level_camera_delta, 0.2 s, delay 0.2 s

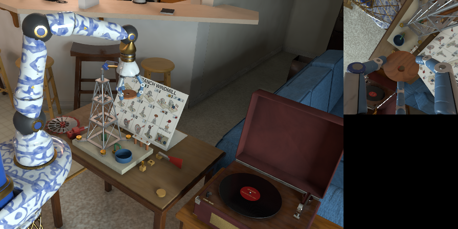R -133 637 1235, 1 100 0, 47 -1 88, 70, tips 0 -43 147, 38 22 147, -37 21 147. Base. Camera 1009, 4 51 86, 100 -8 0

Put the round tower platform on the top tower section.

R448439560500499501485t500510498i485491497m514493497 B500500500
